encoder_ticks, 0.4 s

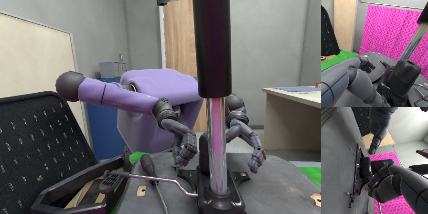R joints 141 53 -125 129 23 -84 69, 656 -311 779, 43 -57 -70, 90 22 37, 0, tips 17 33 105, 26 47 107, 7 47 107. L joints 101 -10 -69 54 47 -40 88, 742 -217 789, 0 -82 -57, -100 -1 0, 83, tips 17 11 104, 26 -92 107, 7 -92 107. Torso joints 52. Camera 951 -565 1001, -81 55 -21, 58 82 -6
3652,2653,627,3518,2309,1090,2830,0,17,33,105,26,47,107,7,47,107,3197,1929,1265,2667,2585,1597,3044,83,17,11,104,26,-92,107,7,-92,107,52

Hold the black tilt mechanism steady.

3648,2655,624,3516,2303,1094,2831,0,17,35,105,26,46,106,7,47,106,3231,1860,1170,2533,2674,1691,3035,71,17,1,106,26,-83,107,7,-83,107,52
